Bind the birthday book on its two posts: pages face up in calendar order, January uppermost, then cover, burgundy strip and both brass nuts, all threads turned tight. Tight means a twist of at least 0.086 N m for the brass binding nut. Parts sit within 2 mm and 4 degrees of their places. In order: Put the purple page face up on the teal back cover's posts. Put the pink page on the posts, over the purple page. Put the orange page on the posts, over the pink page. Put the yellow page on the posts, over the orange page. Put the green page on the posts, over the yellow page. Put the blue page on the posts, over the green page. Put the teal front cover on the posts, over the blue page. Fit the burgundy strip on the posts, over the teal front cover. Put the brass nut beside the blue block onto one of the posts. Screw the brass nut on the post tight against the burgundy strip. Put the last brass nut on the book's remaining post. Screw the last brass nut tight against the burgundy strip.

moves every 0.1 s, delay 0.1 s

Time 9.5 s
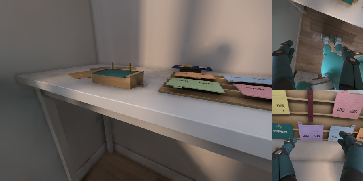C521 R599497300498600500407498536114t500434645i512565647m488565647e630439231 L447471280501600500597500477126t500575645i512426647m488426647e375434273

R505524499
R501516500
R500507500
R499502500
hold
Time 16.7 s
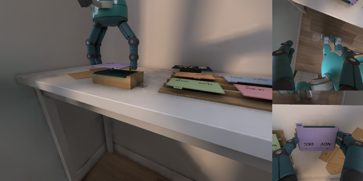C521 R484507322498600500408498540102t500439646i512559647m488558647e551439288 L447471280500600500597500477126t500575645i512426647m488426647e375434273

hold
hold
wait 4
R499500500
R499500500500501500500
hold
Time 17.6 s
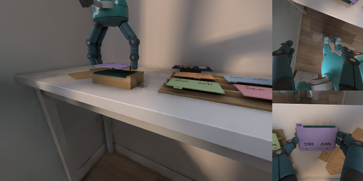C521 R484507323498600500408498540102t500439646i512559647m488558647e551439288 L447471280500600500597500477126t500575645i512426647m488426647e375434273

hold
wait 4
R500501500
R500502500
R500502499
R500502499
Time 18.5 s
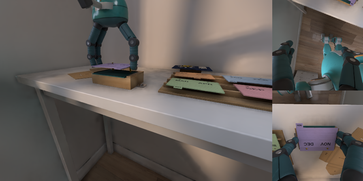C521 R484507323498600500409498541102t500439646i512559647m488558647e551440289 L447471280500600500597500477126t500575645i512426647m488426647e375434273

R500503500
R500503500
R500503500
R500503500
hold
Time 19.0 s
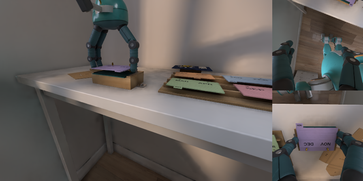C521 R484509322498600500409498541102t500439646i512559647m488558647e551440289 L447471280500600500597500477126t500575645i512426647m488426647e375434273

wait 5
R500501500t500504501i500496501m500496501
Rt500501500i500499500m500499500
R500501500t500499500i500501500m500501500
Rt500498500i500502500m500502500
Rt500497500i500504500m500504500
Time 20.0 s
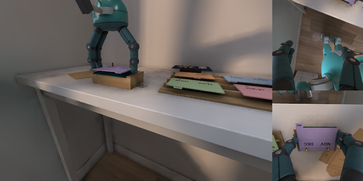C521 R484509322498600500409498541104t500438645i512560647m488558647e551441289 L447471280500600500597500477126t500575645i512426647m488426647e375434273

Rt500496500i500505500m500505500
Rm500505500
Rt500499500i500502500
hold
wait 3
R500493500
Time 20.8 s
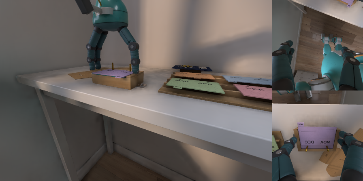C521 R484509322498600500409498541114t500434645i512565647m488565647e551441289 L447471280500600500597500477126t500575645i512426647m488426647e375434273

R501485500e500490497
R506477498e506484495
R514473494
R528476488500499500500 L500500500
R541484484
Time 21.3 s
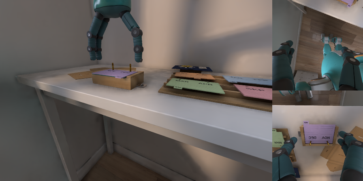C521 R486501321498600500409498541114t500434645i512565647m488565647e554435287 L447471280501600500597500477126t500575645i512426647m488426647e375434272

R549491482e551489489
R550495480500499500500e552490485
R549498480e549493483
R549499480499499499500e547496481
R550501480499499499500e546499478
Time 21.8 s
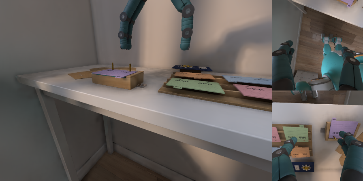C521 R511495312497600501408497539114t500434645i512565647m488565647e580429280 L447471280501600500597499477126t500575645i512426647m488426647e375434272

R550500481e546500474
R550500480499499500500e545502471
R549500480e542503469
R549503480500499499500e540505466
R549506481500498499500e538506463
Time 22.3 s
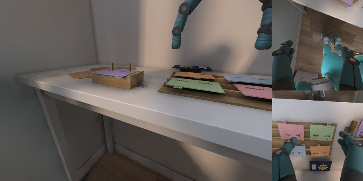C521 R538495301497600501407497537114t500434645i512565647m488565647e605430266 L447471280501600500597499477126t500575645i512426647m488426647e375434272

R546512482
R541516484
R529523488
R516526493500500500500
R506522498
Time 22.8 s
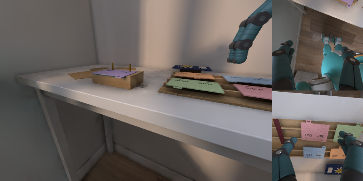C521 R560503292498600501407498536114t500434645i512565647m488565647e621435248 L447471280501600500597500477126t500575645i512426647m488426647e375434273

R501515500
R500508500
hold
hold
hold
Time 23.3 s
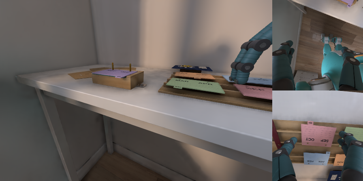C521 R562510291498600501407498536114t500434645i512565647m488565647e623438248 L447471280500600500597500477126t500575645i512426647m488426647e375434273

hold
R499505501
R498510501
R498511500
R499509500
R500508500
R500507500
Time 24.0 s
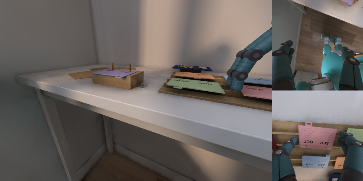C521 R561514291498600501407498536114t500434645i512565647m488565647e623440250 L447471280500600500597500477126t500575645i512426647m488426647e375434273

hold
hold
hold
Rt500507500i500495500m500496500
hold
Rm500496500
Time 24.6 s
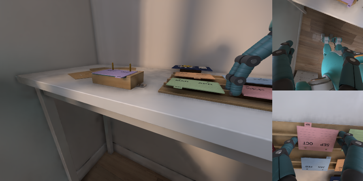C521 R561516291498600501407498536108t500437645i512563647m488563647e623441250 L447471280500600500597500477126t500575645i512426647m488426647e375434273

Rt500498500i500501500m500496500
Ri500499500m500500499
Rt500502501i500496501m500499500
Rt500508501i500492501m500496501
Rm500495501
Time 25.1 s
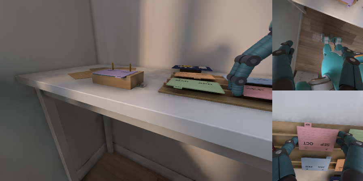C521 R561516291498600501407498536106t500438646i512562647m488560647e623441250 L447471280500600500597500477126t500575645i512426647m488426647e375434273

Ri500493501
Ri500493501
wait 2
R500497500
R500494500
R500488500e499493497
R499482501e499490496
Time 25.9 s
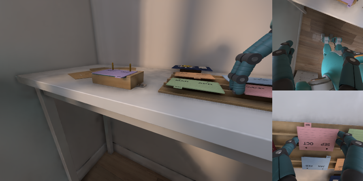C521 R561515291498600501407498536103t500439646i512561647m488558647e623440250 L447471280500600500597500477126t500575645i512426647m488426647e375434273

R494474502e495488500
R487469505e491486506
R474469511
R462474516
R454482519
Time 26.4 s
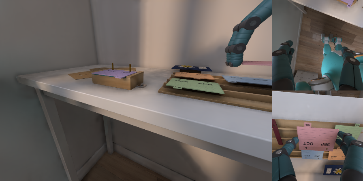C521 R555501294498600501407498536103t500439646i512561647m488558647e618434252 L447471280500600500597500477126t500575645i512426647m488426647e375434273

R451489520e460490537
R450495520e456491535
R449499520500499500500e455495533
R449500520e455499530
R449500520e454500526
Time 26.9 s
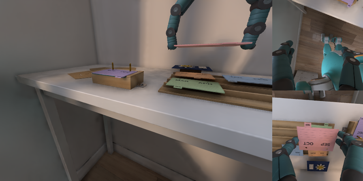C521 R529495304499600500406499535103t500439646i512561647m488558647e597429272 L447471280500600500597500477126t500575645i512426647m488426647e375434273

R449500520e452502523
R449501520e451504520
R449502521e450507517
R450504521e450508513
R454508519500500501500e451510510
